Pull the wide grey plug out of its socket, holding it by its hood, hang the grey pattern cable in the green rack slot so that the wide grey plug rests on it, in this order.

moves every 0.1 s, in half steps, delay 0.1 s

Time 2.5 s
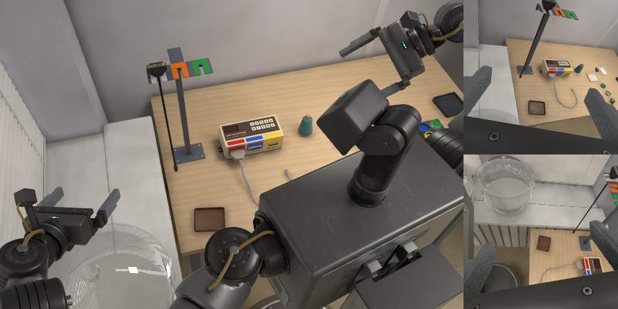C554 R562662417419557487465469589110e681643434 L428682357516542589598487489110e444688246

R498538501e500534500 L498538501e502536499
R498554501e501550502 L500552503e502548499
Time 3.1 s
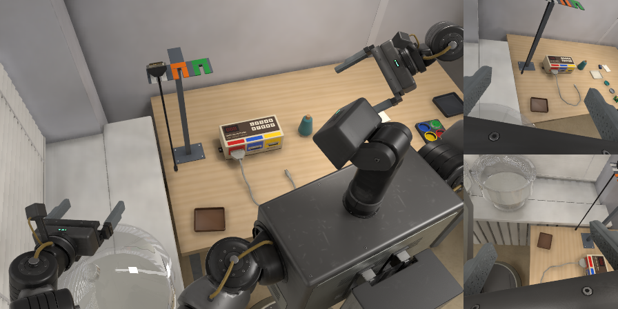C554 R562676417419557487465470589110e681655434 L428696357516542589598487489110e445701246

R498542501e500544500 L500542500e498546501
R498528501e499538496 L498528501e495538504
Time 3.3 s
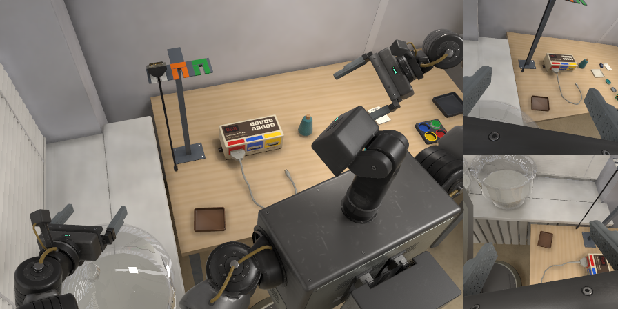C554 R562680417419557487465470589110e681660434 L428700357516542589599487489110e445705246

Re500520497
hold
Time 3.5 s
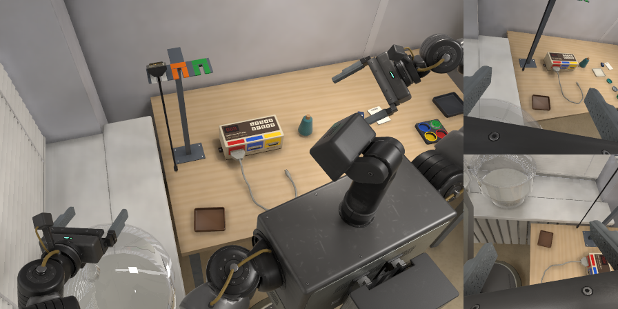C554 R561682417419557487465470589110e681663433 L427702357516542589598487489110e444708247

hold
L502502499
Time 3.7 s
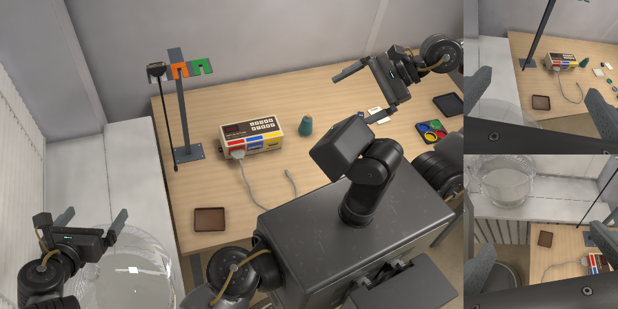C554 R561682417419557487465469589110e681662434 L428702357516542589598487489110e444708247

hold
R500502503
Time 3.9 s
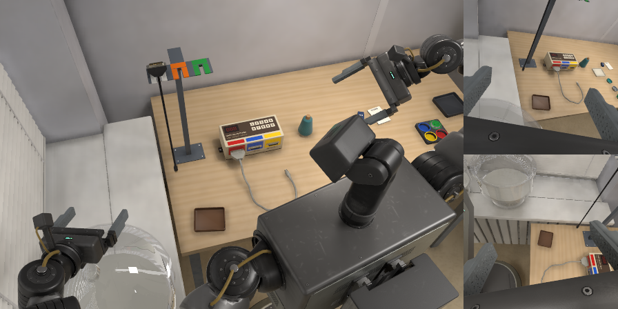C554 R561682417419557487465470589110e681662434 L428702357516542589598487489110e444708246

R478494524495506504500e483498520
R451486550488516510497e458496544
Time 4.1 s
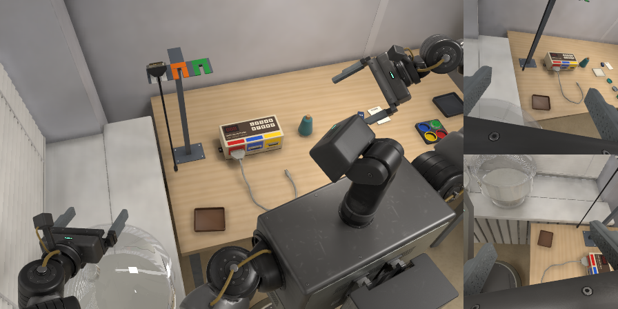C554 R560682418418556488466470589110e680662435 L428702357516542589598487489110e444708246

R425484575483522514500e438496566
R414488587482526516495e434496564
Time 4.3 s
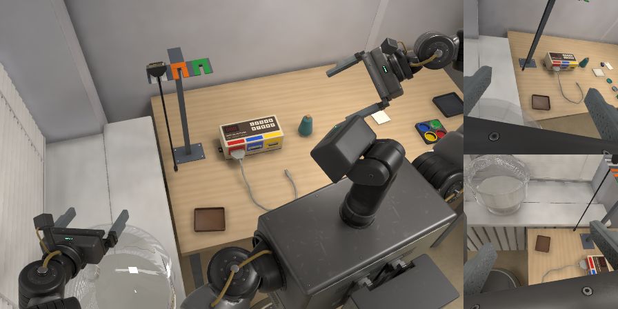C554 R554680425415552491474474593107e674661441 L428702357516542589599487489110e444708246

R410494595482528516500e432492556
R416502596483528514500e437490546
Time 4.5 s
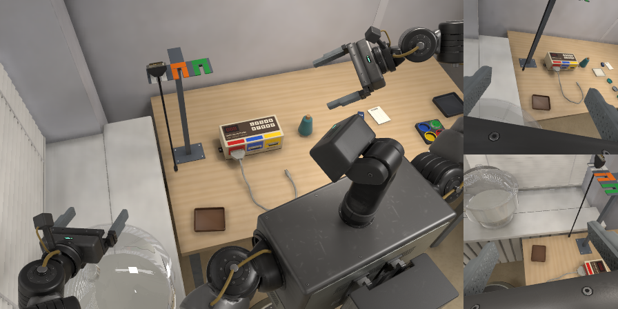C554 R545679434412547495483479596105e668661446 L427702357516542589598487489110e444708246

R419510596483530514500e436492545
R420520597485530513500e433498544
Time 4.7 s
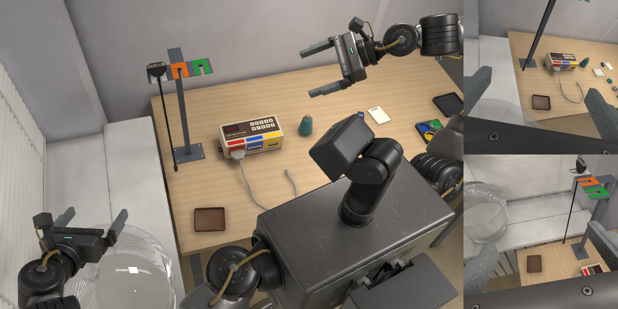C554 R537680443410543501493484598105e661660451 L428702357516542589598487489110e444708246

R423530598485530513500e433504544
R423540598485530510496e431510546
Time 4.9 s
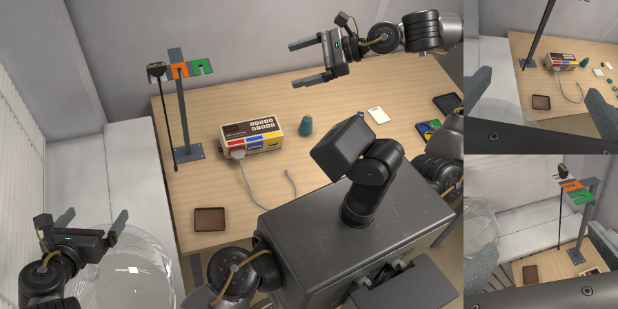C554 R529683452409540507503489599105e655660455 L428702357516542589599487489110e444708246

R427548594485530510500e430514544
R432556590487530509494e429520543
